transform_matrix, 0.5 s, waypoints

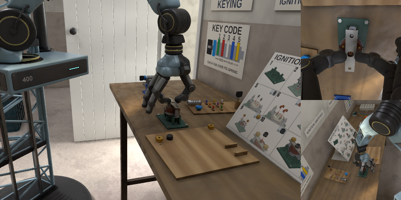R 565 227 76, 3 4 -100, -70 -71 -5, 14, tips 0 -20 158, 30 98 175, 0 17 160, -30 95 176. Camera 887 -555 376, -44 83 -33, 88 48 3
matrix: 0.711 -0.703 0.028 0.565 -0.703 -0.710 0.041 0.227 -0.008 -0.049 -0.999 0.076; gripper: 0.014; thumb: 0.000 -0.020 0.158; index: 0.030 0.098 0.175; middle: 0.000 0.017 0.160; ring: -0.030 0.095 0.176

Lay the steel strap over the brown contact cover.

matrix: 0.711 -0.702 0.028 0.565 -0.703 -0.710 0.040 0.226 -0.008 -0.049 -0.999 0.063; gripper: 0.000; thumb: 0.000 -0.016 0.156; index: 0.030 0.098 0.176; middle: 0.000 0.010 0.157
